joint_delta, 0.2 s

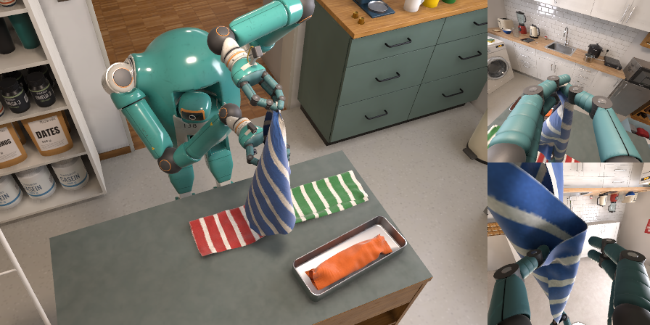R joints 52 -7 -38 109 -32 -73 -52, 521 121 1163, 97 26 -1, -26 97 0, 59, tips 0 -39 146, 12 38 146, -12 38 147. L joints 144 49 -95 95 -117 85 8, 564 88 1412, 93 25 -27, 30 -94 15, 0, tips 0 -5 142, 12 -6 149, -12 -6 147. Torso joints 484. Base. Camera 1264 -240 2101, -62 22 -76, 34 94 -1

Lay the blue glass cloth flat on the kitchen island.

R494514505514528513491496t500504500i500497500m500497500 L500499500499500500500500t500482488i500525485m500521488
